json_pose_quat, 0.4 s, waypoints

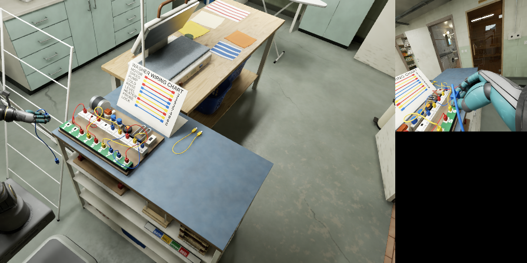R 395 105 1219, 84 -8 -54, -6 -100 7, 12, tips 13 27 105, 18 52 105, 4 52 105. Base. Camera -61 -834 2156, 62 28 -73, 52 -84 12
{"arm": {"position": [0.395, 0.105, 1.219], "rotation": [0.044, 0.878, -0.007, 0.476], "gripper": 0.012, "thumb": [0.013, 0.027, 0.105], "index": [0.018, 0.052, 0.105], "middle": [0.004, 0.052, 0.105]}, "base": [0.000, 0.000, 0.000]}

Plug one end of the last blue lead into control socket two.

{"arm": {"gripper": 0.000, "thumb": [0.013, 0.041, 0.100], "index": [0.017, 0.043, 0.102], "middle": [0.004, 0.047, 0.103]}}
